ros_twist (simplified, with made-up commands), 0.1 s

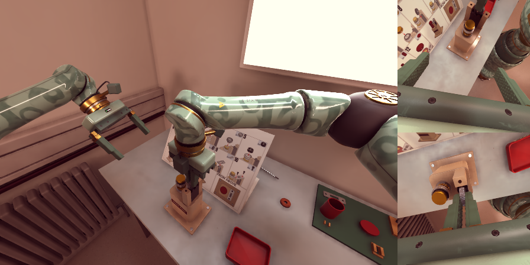R 425 29 194, 0 0 -100, -61 -79 0, 7. L 505 209 261, -19 -62 -76, -96 29 0, 110. Base. Camera 172 3 543, 81 3 -59, 3 -100 0

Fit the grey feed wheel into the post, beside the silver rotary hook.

right_twist: {linear: {x: 0.000, y: -0.001, z: -0.032}, angular: {x: 0.00, y: 0.00, z: 0.00}}
right_gripper: {position: 0.000}
left_twist: {linear: {x: 0.000, y: 0.000, z: 0.000}, angular: {x: 0.00, y: 0.00, z: 0.00}}
left_gripper: {position: 0.110}
cmd_vel: {linear: {x: 0.000, y: 0.000}, angular: {z: 0.00}}
